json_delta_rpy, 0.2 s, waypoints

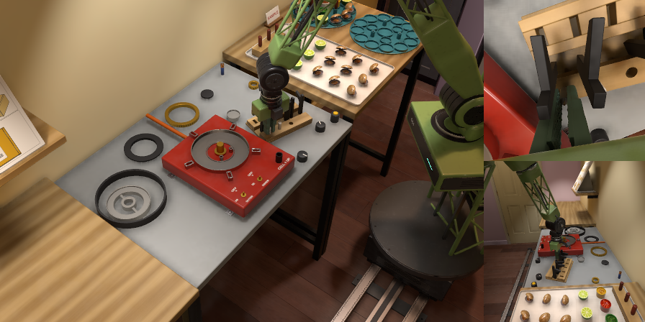R 699 42 848, 0 0 -100, -87 -49 0, 10. Base. Camera 847 1260 1998, -3 -69 -72, -100 5 0

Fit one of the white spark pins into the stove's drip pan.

{"arm": {"position": {"x": 1.0, "y": 0.0, "z": 20.0}, "grip": 0.00}}
